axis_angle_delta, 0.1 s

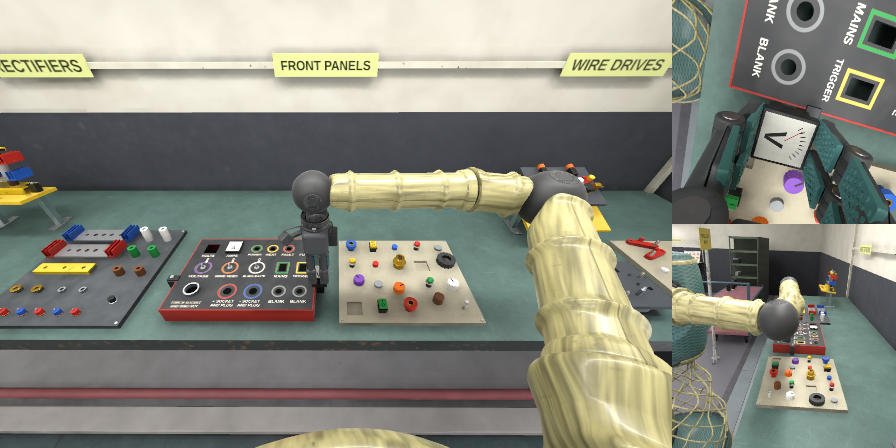R 584 -70 924, 0 -1 -100, 98 -21 0, 47. Base. Head -12 38. Camera 123 -18 1431, 77 -16 -61, -21 -98 0

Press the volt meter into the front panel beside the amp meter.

position: 3.0 4.1 0.1; rotation: 0.48 -0.88 -0.04 0.5; gripper: 3.7
base: 0.0 0.0 0.0
head: 0.1 0.0
